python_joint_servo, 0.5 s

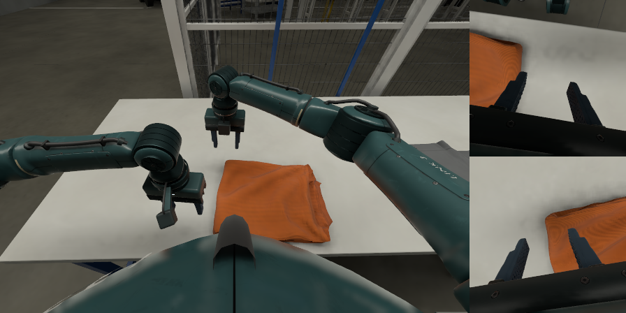R joints 78 1 -79 60 74 -92 -119, 536 27 923, 1 1 -100, -7 -100 -1, 59. L joints 73 41 -84 131 76 -94 84, 311 119 924, 0 0 -100, 9 100 0, 60. Torso joints 411. Base. Head 0 48. Camera 108 0 1337, 67 0 -74, 0 -100 0
right.servo_j([1.353, 0.020, -1.382, 1.039, 1.287, -1.602, -2.082])
right.gripper.move(0.059)
left.servo_j([1.269, 0.720, -1.471, 2.292, 1.332, -1.642, 1.463])
left.gripper.move(0.060)
torso.move(0.411)
base.move(0.000, 0.000, 0.000)
head.move(-0.002, 0.839)

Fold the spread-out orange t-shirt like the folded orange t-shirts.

right.servo_j([1.319, 0.024, -1.394, 1.051, 1.266, -1.576, -2.053])
right.gripper.move(0.047)
left.servo_j([1.233, 0.561, -1.513, 2.209, 1.267, -1.641, 1.530])
left.gripper.move(0.047)
head.move(-0.003, 0.839)
